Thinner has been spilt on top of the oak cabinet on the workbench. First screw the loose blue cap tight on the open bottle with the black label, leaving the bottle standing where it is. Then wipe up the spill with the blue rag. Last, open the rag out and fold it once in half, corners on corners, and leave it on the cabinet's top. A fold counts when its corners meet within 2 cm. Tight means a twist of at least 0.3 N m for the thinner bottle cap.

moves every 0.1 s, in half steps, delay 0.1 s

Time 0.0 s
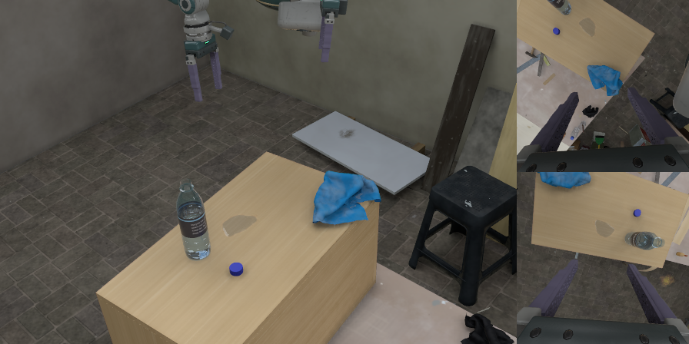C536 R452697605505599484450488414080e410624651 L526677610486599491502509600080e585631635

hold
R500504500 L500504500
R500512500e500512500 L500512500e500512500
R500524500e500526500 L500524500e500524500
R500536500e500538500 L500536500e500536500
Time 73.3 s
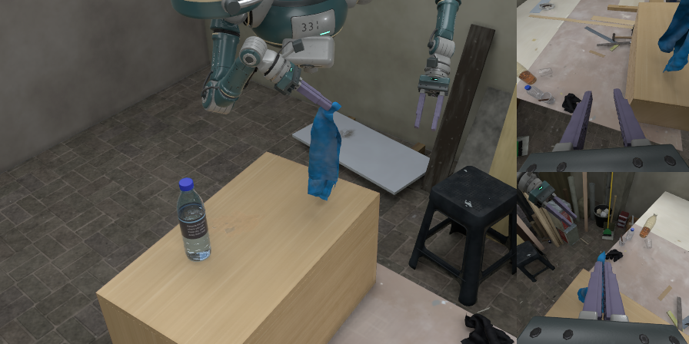C536 R529705594576564489486500401002e456710624 L595741615470564429408500539034e621670702

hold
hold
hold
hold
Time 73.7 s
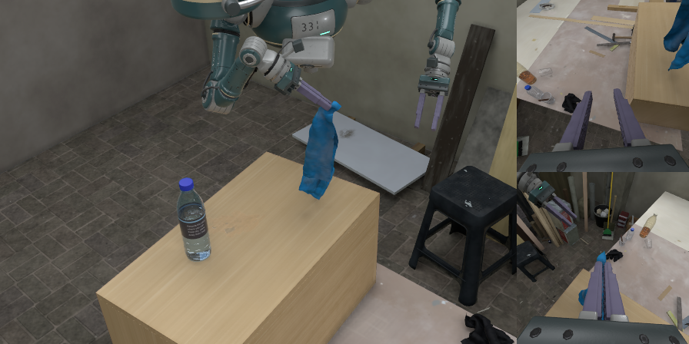C536 R529705594576564489486500401002e456710624 L595741615470564429408500539034e621670702

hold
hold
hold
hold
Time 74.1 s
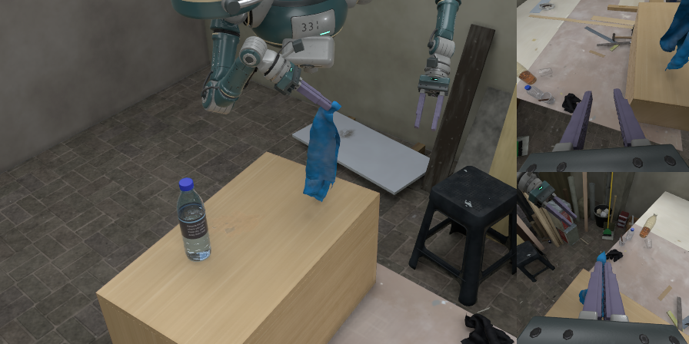C536 R529705594576564489486500401002e456710624 L595741615470564429408500539034e621670702

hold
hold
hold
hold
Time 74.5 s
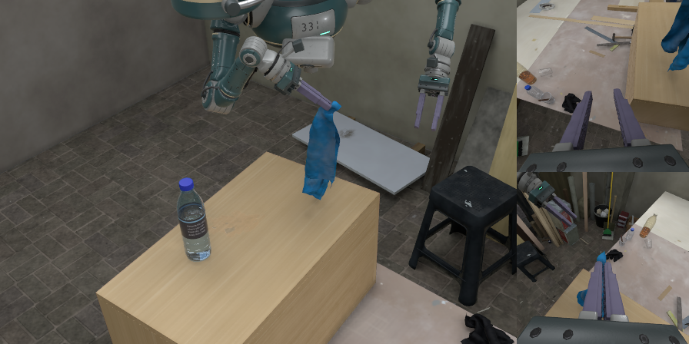C536 R529705594576564489486500401002e456710624 L595741615470564429408500539034e621670702

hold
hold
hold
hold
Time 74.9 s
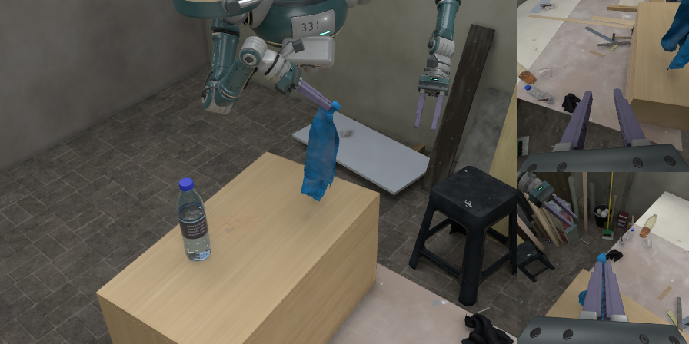C536 R529705594576564489486500401002e456710624 L595741615470564429408500539034e621670702

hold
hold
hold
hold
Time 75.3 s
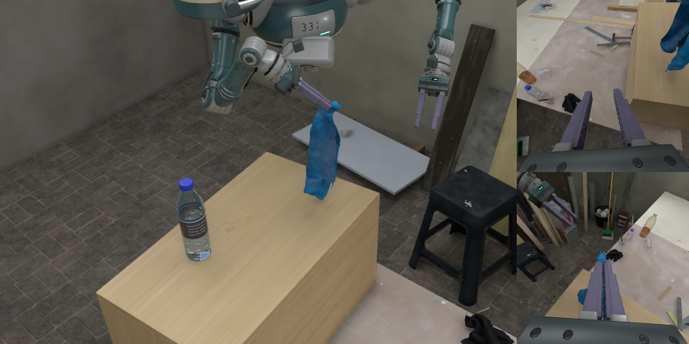C536 R529705594576564489486500401002e456710624 L595741615470564429408500539034e621670702

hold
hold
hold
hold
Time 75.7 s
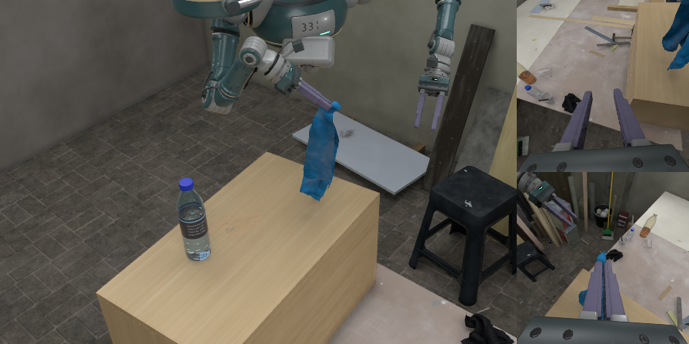C536 R529705594576564489486500401002e456710624 L595741615470564429408500539034e621670702

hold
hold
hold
R491514498500502500500
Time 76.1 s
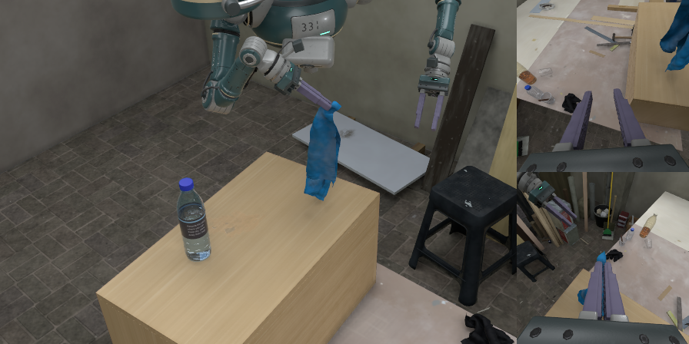C536 R529705594576564489486500401002e456710624 L595741615470564429408500539034e621670702

R482530493500508500500
R467552488500512500500
R459566486500512500500
R452576483500514502500
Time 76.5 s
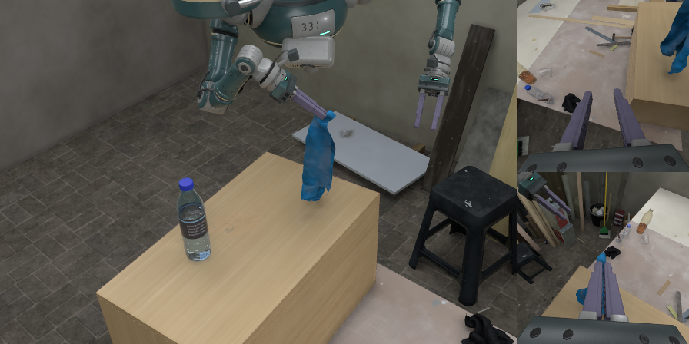C536 R524713592575564484480500402002e452713629 L595741615470564429408500539034e621670702

R452578483500518502500e470522569
R450578483500520500500e475520574
R452578483500524500500
R452578483500528500500
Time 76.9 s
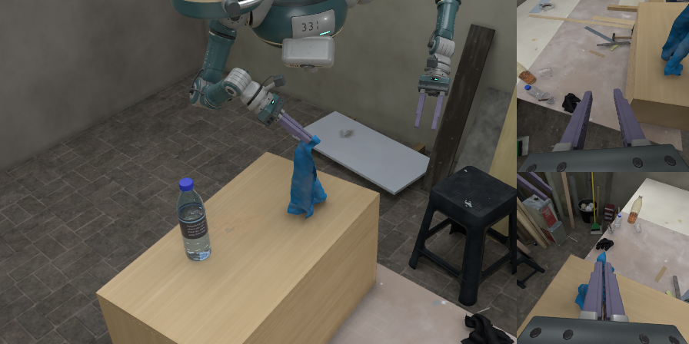C536 R514729589573564476468500405002e445717643 L595741615470564429408500539034e621670702

R452574483500530500500
R452572485500532502500
R455570486500532502500
R453572487500530502500
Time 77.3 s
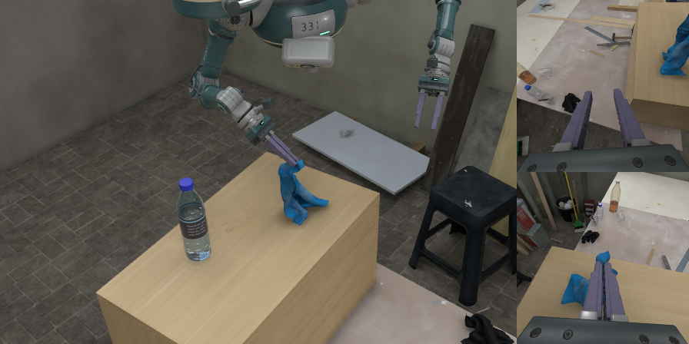C536 R504744585566564461449500414002e443719657 L595741615470564429408500539034e621670702

R453570487500526500500
R455570486500522500500e514504532
R455570486500520502500
R453570487500518502500
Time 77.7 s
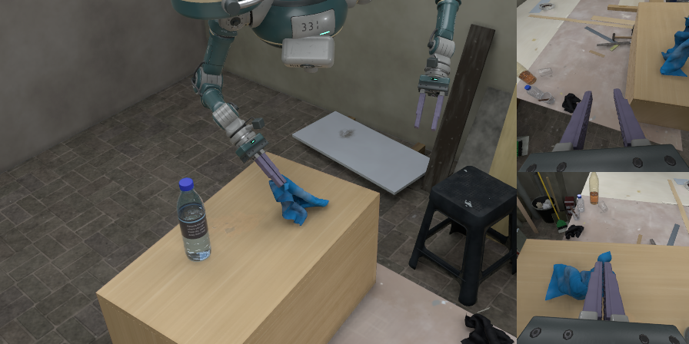C536 R495759583558564450434501425002e445720666 L595741615470564429408500539034e621670702

R451564487500518502500
R451558487500518500500
R451554487500518500500
R449548487500518500500
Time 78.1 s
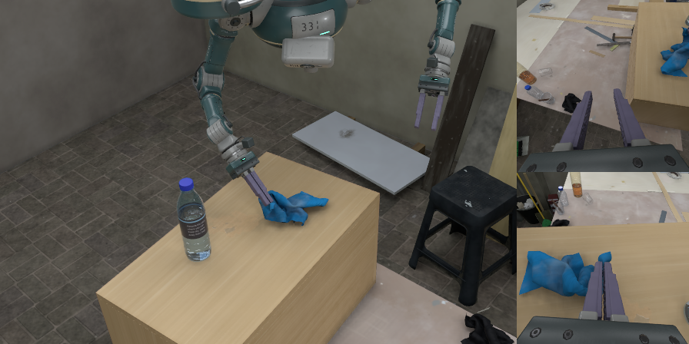C536 R485772580551564443425501433002e446720667 L595741615470564429408500539034e621670702

R449542487500518502500
R447538488500520502500
R447534488500520500500
R443532490500520500500
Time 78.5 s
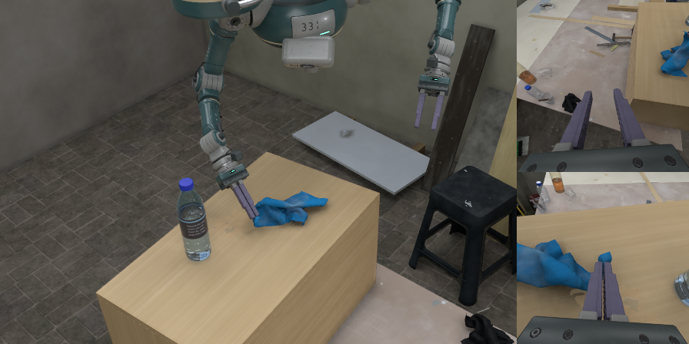C536 R474781577543565437417500444002e446720667 L595741615470564429408500539034e621670702

R441528491500518500500
R444522494500518500500
R447516498500518502500 L498502498
R447510502500518502500 L485504495500502500500
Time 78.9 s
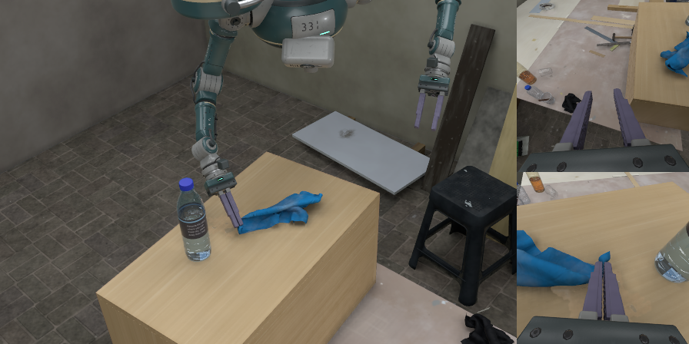C536 R462786576535564432411501455002e445720665 L595741615470564429408500539034e621670702

R450508503500518500500 L468508492500504500500
R456504504500516500500e504500509 L451510489502506500500
R462502505500514500500 L438512485502506500500
R466500504500512502500 L435514482500506500500
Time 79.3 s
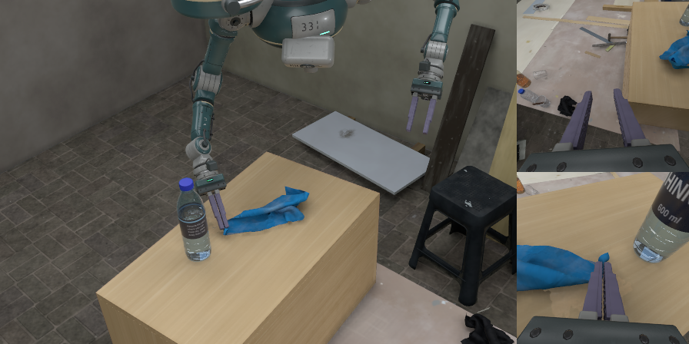C536 R453787576526564428406501466002e444720667 L588743614468565431409500542034e621673700

R462500505500514500500 L421518479500508500500
R457500508500516500500 L405520473502512500500
R449500512500516500500 L394520469502512500500
R449500512500516500500 L392522470502512498500
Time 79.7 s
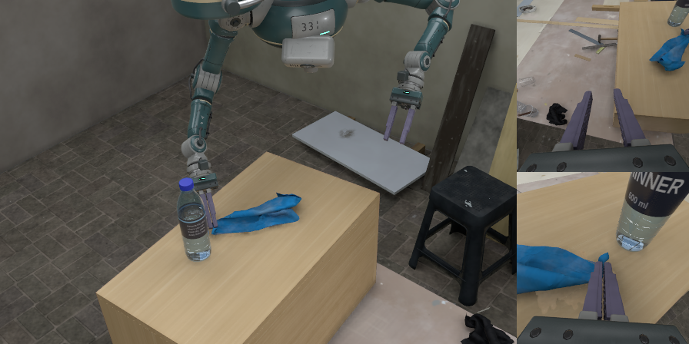C536 R445787578519564426403500476002e444720668 L570747609463565434412500548034e620683693

R449498512500514500500 L393524472502514498500
R450498514500512502500 L395522471500514500500
R450498514500508502500 L395522473500512500500e450554438
R450498514500506500500 L395522475502512500500e443548438
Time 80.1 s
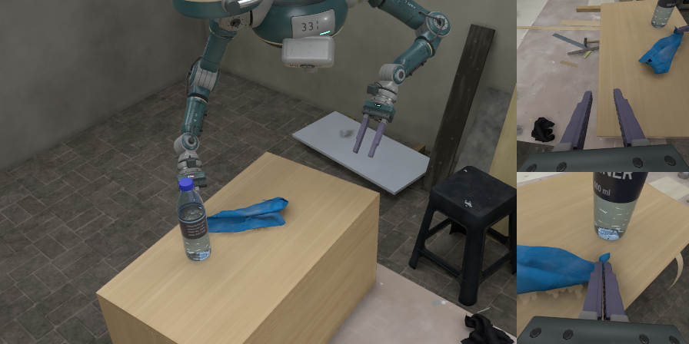C536 R434787581512565425401500485002e442718670 L548751602458566438417500556034e612698681

R456498515500506500500 L417516479502510500500
R463498511 L444510486502508500500
R479500506500502500500 L472506493
R490500502
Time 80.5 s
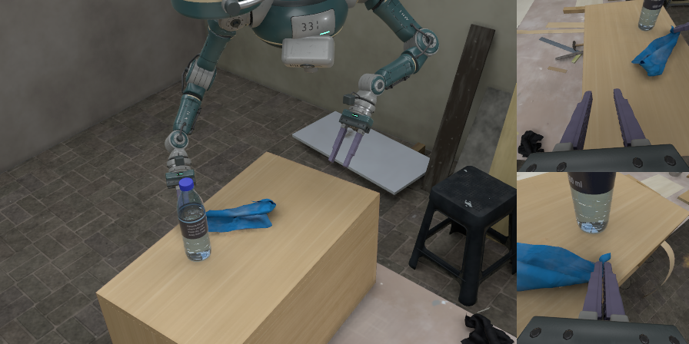C536 R426786583509565424401500488002e440717671 L533754599455567441421500561034e602706671

hold
hold
hold
L487494494498504500492
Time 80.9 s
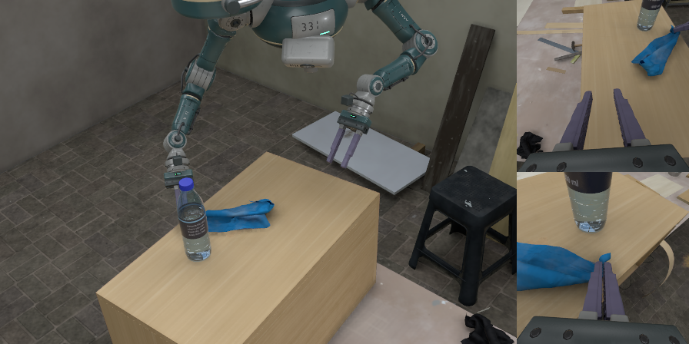C536 R425786583509564424401500488002e439717671 L533755599454567441421500561034e601706670

L471488489498510502500
L445478480497518505500
L424472476495524505500
L409466471493530505500
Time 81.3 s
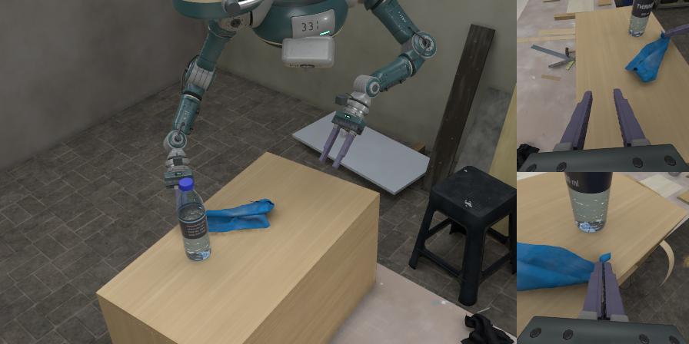C536 R425786583509564424401500488002e439717671 L525752596448565445427499568031e599706666

L405464469495532507500e459470424
L407462469495532507500e455462423
L407462469495530507500e446460429
L409462471493530507500
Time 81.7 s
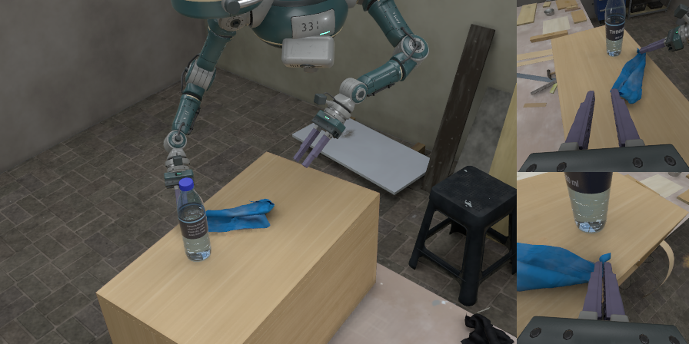C536 R425786583509564424401500488002e439717671 L505744589434561455444499583026e590701651

L416466473493528507500
L437474479497522505500
L459482487499514504500
L480490494
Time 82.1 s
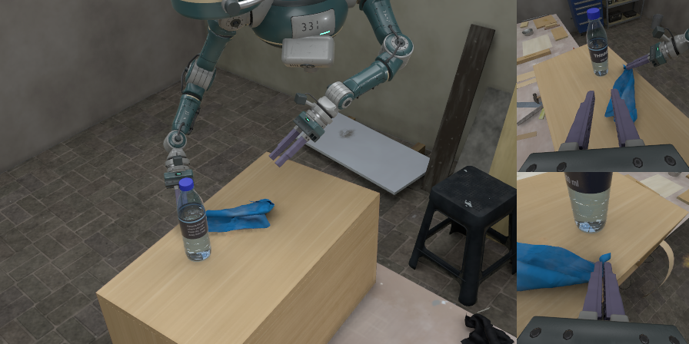C536 R425786583509564424401500488002e439717671 L490738584425557466459500591026e577694641

hold
hold
hold
hold
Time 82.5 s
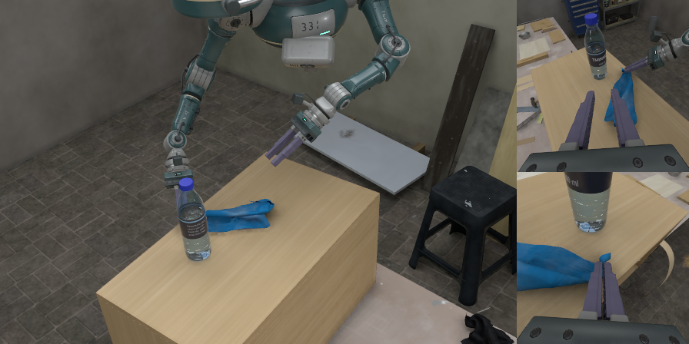C536 R425786583509564424401500488002e439717671 L488737584424556467460500592026e575693640

hold
L498504500
Re499506506 L498508500e500506498
R500498500e496510511 L500514500e502512498
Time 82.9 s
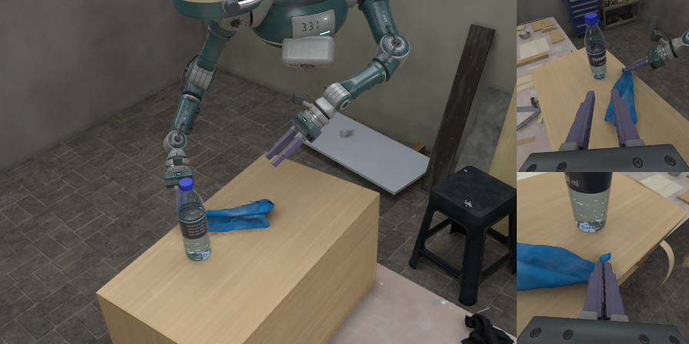C536 R425786583509564424401500488002e439717671 L488738584424556467460500592026e575694640

Re492514514 L502518500e502518500
Re489514516 L500522500e500524500
Re487518517 L500528500e500528500
Re487522519 L500532500e500532500
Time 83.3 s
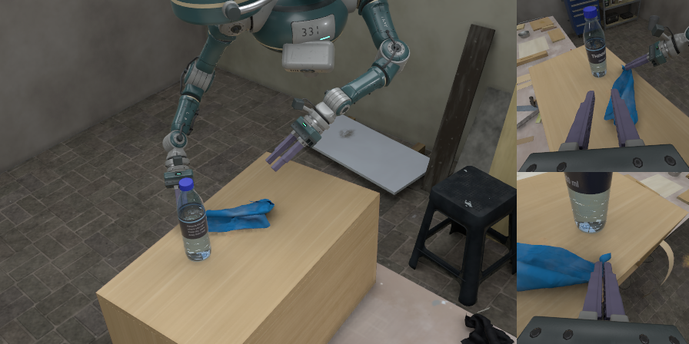C536 R425786583509565424401500488002e438719673 L488742584424556467460500592026e575697640

Re489526518 L500536500e500536500
Re491528518 L500538500e500540500
Re493532518 L500542500e500542500
Re493534518 L500544500e500544500
